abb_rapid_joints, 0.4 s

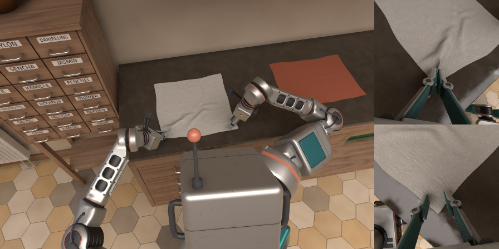R joints 136 113 -87 144 -125 128 159, 342 -482 22, 26 3 -97, 13 -99 1, 36. L joints 101 -4 -75 78 -114 75 -30, 557 -259 21, 1 -66 -75, -100 -1 0, 2. Torso joints 162. Camera 127 122 942, 34 -43 -83, -81 -58 -3
T_ROB_R: MoveAbsJ [135.7,112.6,-87.5,143.7,-125.1,128.2,159.2], vmax, fine, tool0;
T_ROB_R: g_MoveTo 36.0;
T_ROB_L: MoveAbsJ [101.0,-4.4,-74.8,77.9,-113.8,74.7,-30.5], vmax, fine, tool0;
T_ROB_L: g_MoveTo 1.7;
Set_torso [162.0];

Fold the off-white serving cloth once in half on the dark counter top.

T_ROB_R: MoveAbsJ [135.7,112.6,-88.2,143.5,-125.1,127.2,159.5], vmax, fine, tool0;
T_ROB_R: g_MoveTo 26.0;
T_ROB_L: MoveAbsJ [101.0,-4.6,-74.8,77.7,-113.8,74.7,-30.6], vmax, fine, tool0;
T_ROB_L: g_MoveTo 3.2;
